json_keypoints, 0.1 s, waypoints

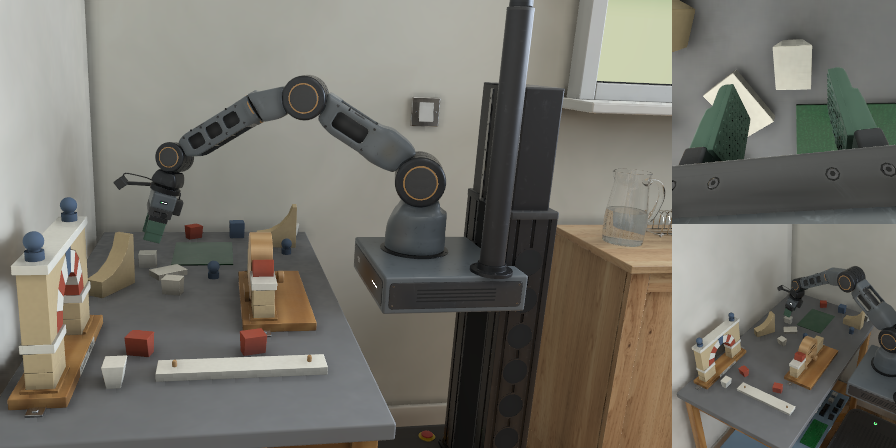R 664 -138 87, 29 4 -96, 13 -99 0, 62. Base. Camera 504 1375 510, -18 -95 -25, -98 17 5
{"arm": {"points": [628.7, -142.8, 201.5, 658.5, -97.6, 86.9, 669.3, -178.6, 86.9]}, "base": [0.0, 0.0, 0.000]}

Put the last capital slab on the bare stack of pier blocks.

{"arm": {"points": [628.8, -121.2, 225.2, 633.9, -75.5, 106.8, 661.3, -154.4, 107.0]}, "base": [0.0, 0.0, 0.001]}
